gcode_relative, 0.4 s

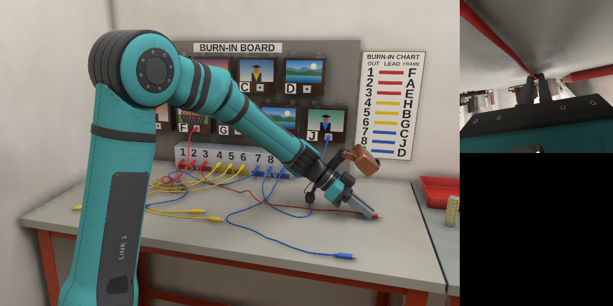R 659 -394 819, 6 -82 -57, 100 8 0, 10. Camera -325 -465 1277, 86 41 -30, 43 -90 -1

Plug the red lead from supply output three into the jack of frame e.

G91 G1 X-6.0 Y70.2 Z53.6 A0.0 B0.0 C0.0 S0.4
